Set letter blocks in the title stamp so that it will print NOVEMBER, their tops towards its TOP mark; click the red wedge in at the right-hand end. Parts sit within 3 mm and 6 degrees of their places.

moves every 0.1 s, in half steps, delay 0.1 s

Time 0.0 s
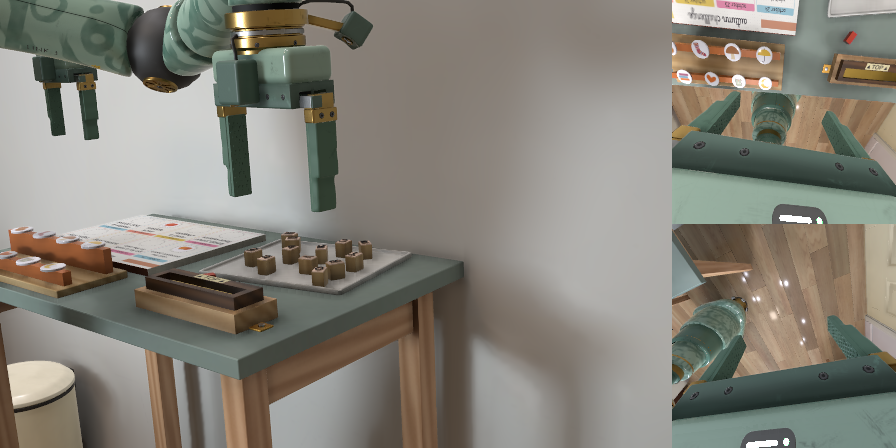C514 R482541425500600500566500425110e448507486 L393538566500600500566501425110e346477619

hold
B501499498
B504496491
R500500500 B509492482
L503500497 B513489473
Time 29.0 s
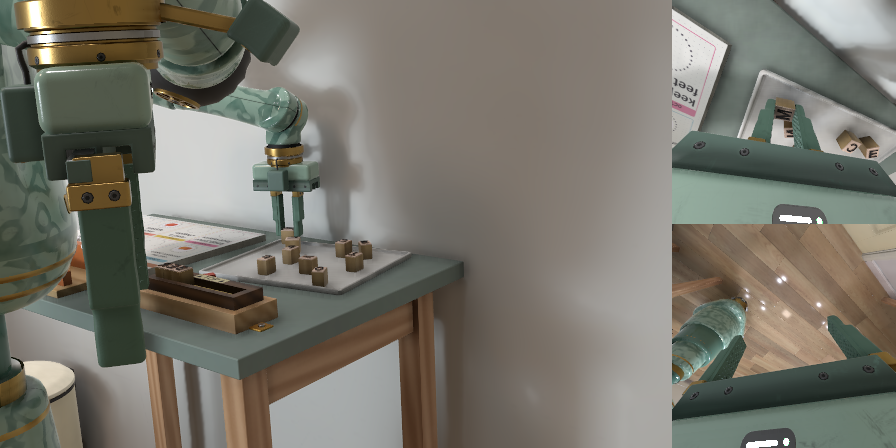C514 R467541349500600500521500402110e468507419 L470590613500600500594500465024e401516621

L483418451500528500500
L473436419501554501500
L466462393499578501500
L461484382499588501500
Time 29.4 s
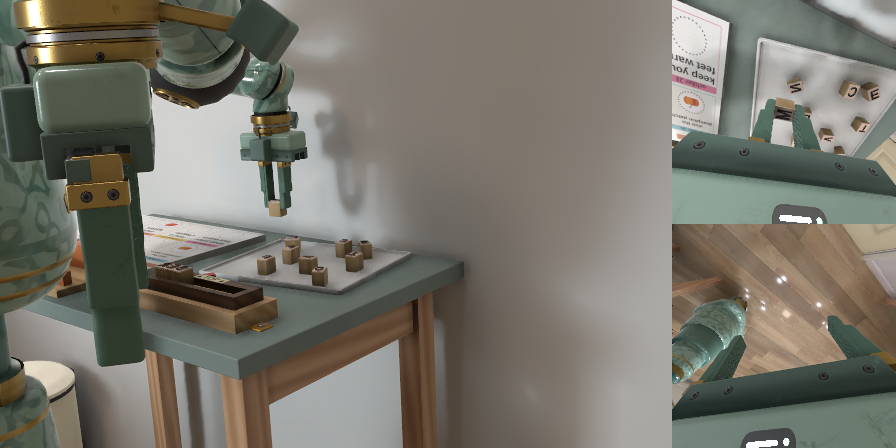C514 R467541349500600500521500402110e468507419 L466576599501600501579500439024e398510625

L458494376499590501500
L458498376499590501500
L458500376499592501500
L458500376500592500500e540536461
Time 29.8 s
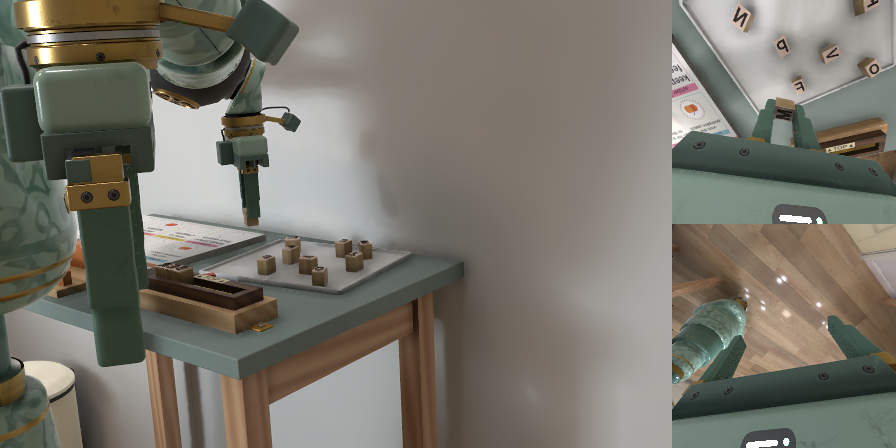C514 R467541349500600500521500402110e468507419 L457574574500600500524500403024e402513622

L458498376500590500500e545538451
L458498379500588500500
L459500383500584500500
L460510388499564501500
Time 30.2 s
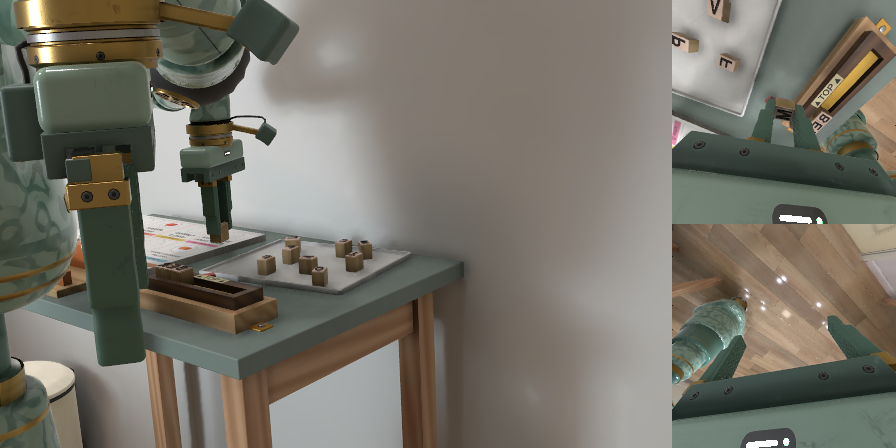C514 R467541349500600500521500402110e468507419 L448575547500600501457501410024e411521612

L467520403499540501500
L479532441497518500500
L491538475499506499500
L496526496
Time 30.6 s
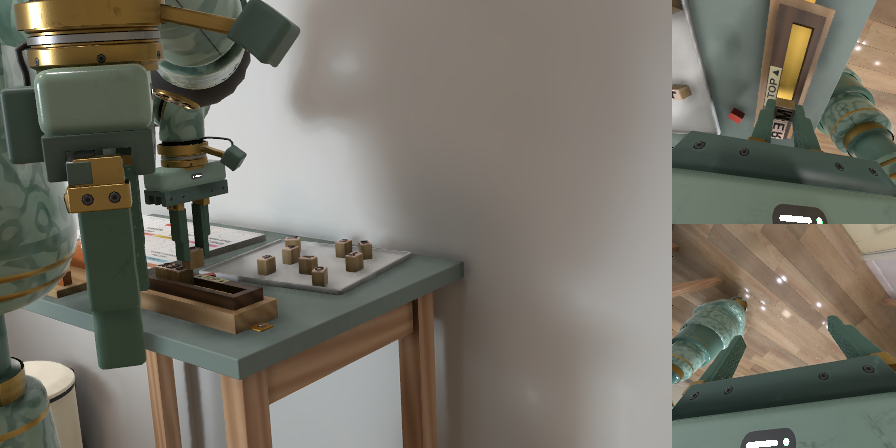C514 R468541349500600500522500402110e468507419 L442580530500600500435500424024e419527599

hold
hold
hold
L498504504500498500500
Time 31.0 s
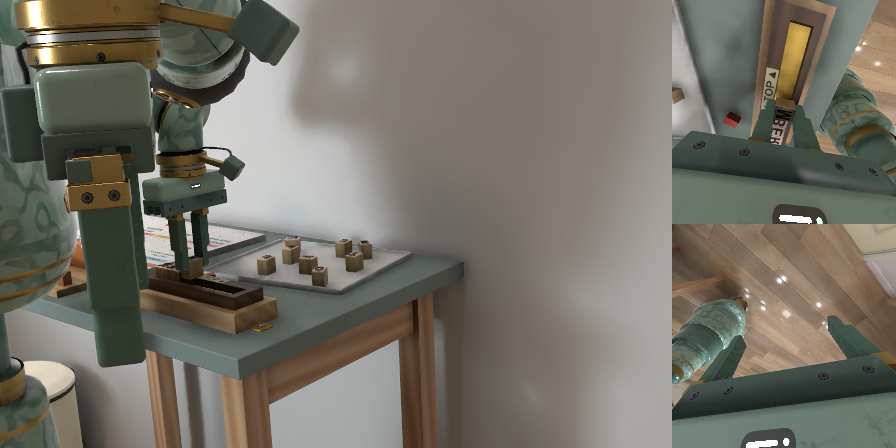C514 R467541349500600500521500402110e468507419 L441583530500600500435500424024e418530598

L494508508e487510504
L494510505
L497512503
L499516501
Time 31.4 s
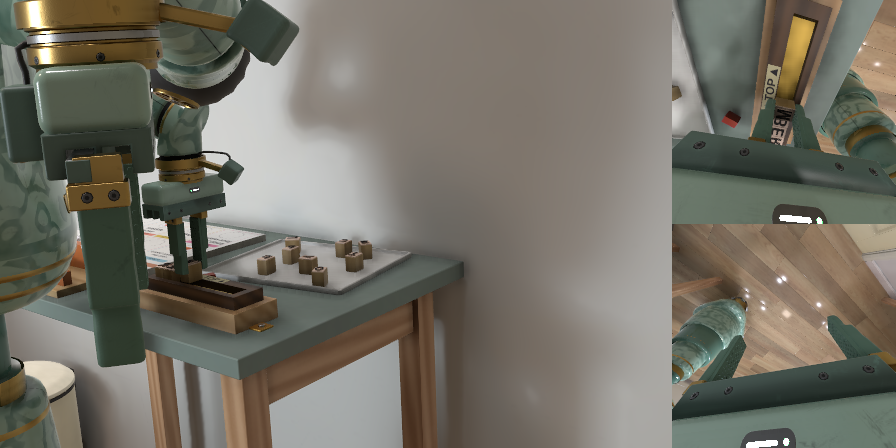C514 R467541349500600500521500402110e468507419 L441584531500600500435500424024e416531599

L499516501
L497510500
hold
hold
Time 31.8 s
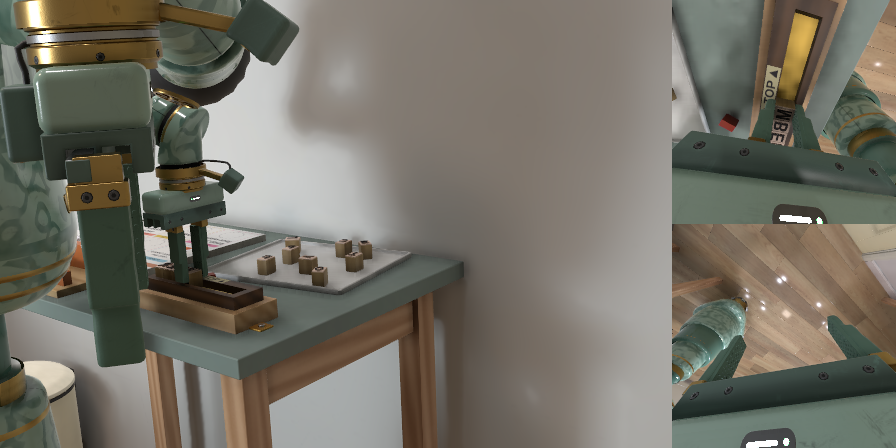C514 R467541349500600500521500402110e468507419 L441587531500600500435500424024e415532598

L499500501500500500511
hold
hold
hold
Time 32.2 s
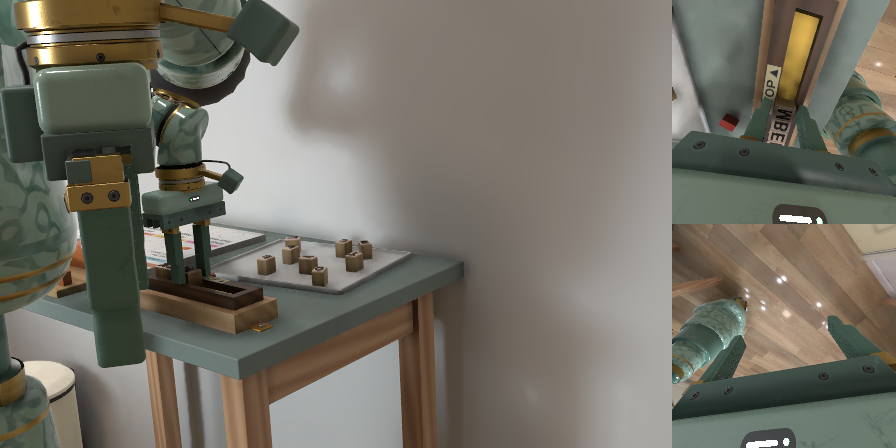C514 R467541349500600500521500402110e468507419 L440587531500600500435500424035e415532599

L500486500
L503464503
L524456521500494500500
L558468553500484500500
